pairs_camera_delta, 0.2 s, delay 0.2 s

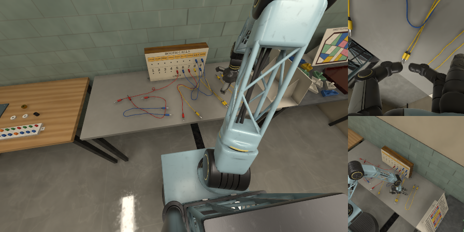R 362 -182 879, 6 57 82, 59 -68 43, 13, tips 0 -20 158, 30 120 161, 0 16 160, -30 120 161. Base. Camera 781, 0 -53 -85

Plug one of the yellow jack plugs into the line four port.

position x=-3 y=+38 z=+68 rotation rx=+2.2 ry=+13.9 rz=+18.8 grip=+1 thumb thumb_x=+0 thumb_y=+0 thumb_z=+0 index index_x=+0 index_y=+5 index_z=-4 middle middle_x=+0 middle_y=+1 middle_z=+0 ring ring_x=+0 ring_y=+4 ring_z=-3 | base forward=+0 left=+0 turn_left=+0.0
